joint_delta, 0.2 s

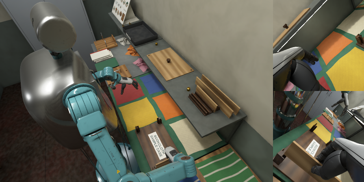R joints -7 46 -3 79 89 -74 -99, 282 -396 143, 0 3 -100, 17 99 3, 0, tips 14 38 124, 20 53 125, 4 54 125. L joints -11 14 -28 127 -8 -75 22, 322 124 224, 0 0 -100, -99 17 0, 96, tips 15 12 123, 21 -106 124, 4 -106 125. Torso joints 528. Base. Camera 58 -636 1064, 26 63 -73, 86 -50 -12

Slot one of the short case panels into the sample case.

R517488496462516486473501t504526489i500481491m500493497
